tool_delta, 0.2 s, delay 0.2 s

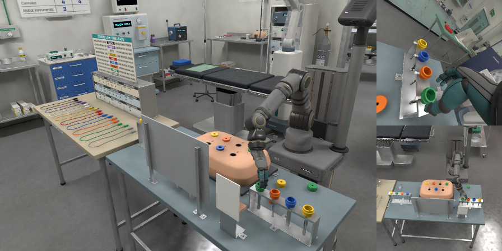R 245 612 858, 0 100 0, -5 0 -100, 54, tips 12 6 105, 20 73 105, 5 73 105. Base. Camera 757, -2 40 92, 100 4 0

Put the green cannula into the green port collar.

R500499506500500500494t500504500i500496500m500496500
